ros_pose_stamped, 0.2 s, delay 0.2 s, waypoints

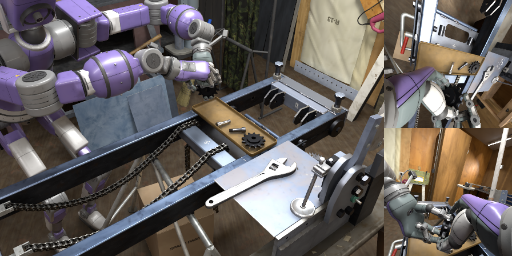R 573 285 946, 0 51 -86, 74 58 34, 46, tips 15 5 124, 15 89 126, 7 44 75, -10 40 66. L 573 293 930, 61 -79 0, -8 -7 99, 51, tips 16 -14 125, 24 -79 125, 7 -79 125, -10 -43 56. Base. Camera 1203 -507 1555, -52 60 -61, 76 65 -1
right_pose: {position: {x: 0.5734, y: 0.2854, z: 0.9455}, orientation: {x: -0.393, y: -0.881, z: -0.241, w: 0.110}}
right_gripper: {position: 0.0461}
right_thumb: {thumb_x: 0.0149, thumb_y: 0.0052, thumb_z: 0.1241}
right_index: {index_x: 0.0152, index_y: 0.0888, index_z: 0.1257}
right_middle: {middle_x: 0.0065, middle_y: 0.0439, middle_z: 0.0745}
right_ring: {ring_x: -0.0100, ring_y: 0.0403, ring_z: 0.0664}
left_pose: {position: {x: 0.5733, y: 0.2927, z: 0.9302}, orientation: {x: 0.682, y: 0.191, z: 0.262, w: 0.656}}
left_gripper: {position: 0.0505}
left_thumb: {thumb_x: 0.0162, thumb_y: -0.0135, thumb_z: 0.1245}
left_index: {index_x: 0.0244, index_y: -0.0791, index_z: 0.1255}
left_middle: {middle_x: 0.0069, middle_y: -0.0790, middle_z: 0.1254}
left_ring: {ring_x: -0.0101, ring_y: -0.0429, ring_z: 0.0558}
base: {forward: 0.0000, left: 0.0000, turn_left: 0.000}

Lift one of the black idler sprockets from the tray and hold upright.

right_pose: {position: {x: 0.5733, y: 0.2852, z: 0.9457}, orientation: {x: -0.392, y: -0.880, z: -0.245, w: 0.109}}
right_gripper: {position: 0.0331}
right_thumb: {thumb_x: 0.0155, thumb_y: 0.0155, thumb_z: 0.1243}
right_index: {index_x: 0.0153, index_y: 0.0801, index_z: 0.1256}
right_middle: {middle_x: 0.0065, middle_y: 0.0439, middle_z: 0.0725}
right_ring: {ring_x: -0.0100, ring_y: 0.0403, ring_z: 0.0644}
left_pose: {position: {x: 0.5728, y: 0.2924, z: 0.9312}, orientation: {x: 0.683, y: 0.189, z: 0.261, w: 0.656}}
left_gripper: {position: 0.0358}
left_thumb: {thumb_x: 0.0198, thumb_y: -0.0585, thumb_z: 0.1096}
left_index: {index_x: 0.0218, index_y: -0.0546, index_z: 0.1200}
left_middle: {middle_x: 0.0059, middle_y: -0.0550, middle_z: 0.1178}
left_ring: {ring_x: -0.0100, ring_y: -0.0421, ring_z: 0.0565}
base: {forward: 0.0002, left: 0.0000, turn_left: 0.000}
